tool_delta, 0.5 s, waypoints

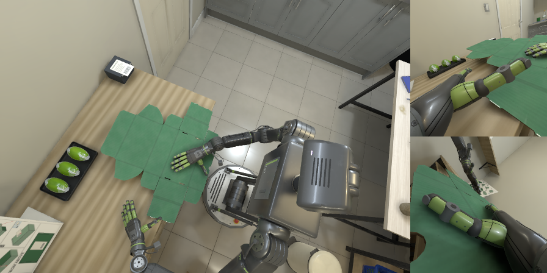R -23 1084 200, -58 80 -13, -66 -56 -50, 96, tips 123 14 36, 27 143 97, 4 154 101, -18 145 97, -40 123 85. L -212 1035 -73, 14 87 48, 60 31 -74, 96, tips 123 -19 41, 27 -144 97, 4 -153 102, -18 -147 95, -39 -125 83. Base. Camera 1885, 8 94 32, 100 -9 0

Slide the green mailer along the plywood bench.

R491507502482482493500t501507489i500500500m500498501r500500501l500501499 L496498501500501499500t499501501m500500500r500499498l500500499 B500501500
